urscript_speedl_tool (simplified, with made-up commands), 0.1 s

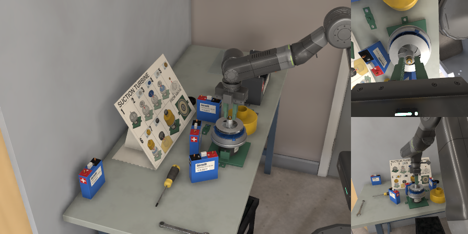R 178 952 1375, 0 100 0, 90 0 -44, 21. Camera 1129, -2 57 82, 100 3 0

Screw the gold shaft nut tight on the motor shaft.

speedl(in_tool([0.001, 0.004, -0.002, 0.00, 0.00, 0.00]), a=5)
rq_move(205)
